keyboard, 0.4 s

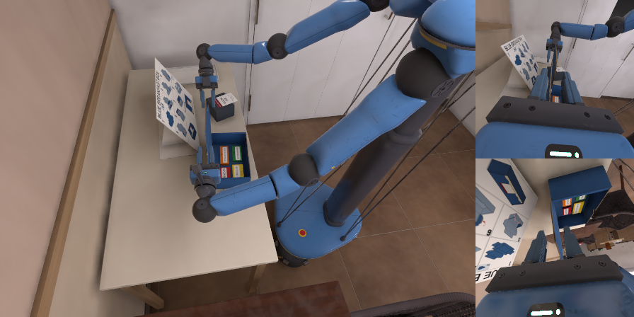R -111 800 884, 7 71 -70, 100 -4 6, 36. L -93 719 560, -6 0 100, 100 -3 6, 29. Base. Camera 1002, 2 80 59, 100 -3 0

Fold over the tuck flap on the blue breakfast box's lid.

R> d1 f15 s15 x16 L> a1 w20 x9
